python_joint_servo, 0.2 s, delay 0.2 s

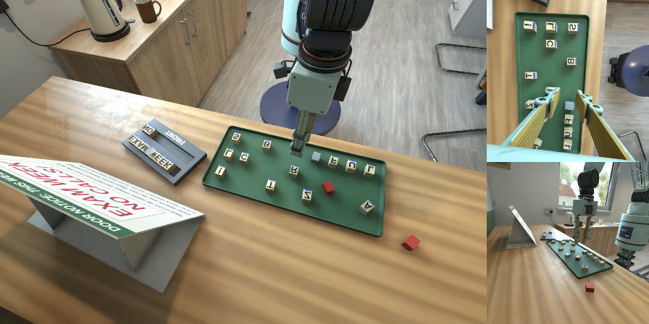R joints -7 47 110 -3 23 105, 756 88 80, 0 -2 -100, -100 10 0, 44. Torso joints 155. Camera 1179 107 592, -51 -23 -83, -33 94 -5
arm.servo_j([-0.129, 0.822, 1.918, -0.045, 0.402, 1.838])
arm.gripper.move(0.044)
torso.move(0.155)

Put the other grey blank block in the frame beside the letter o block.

arm.servo_j([-0.196, 0.838, 1.912, 0.009, 0.393, 1.823])
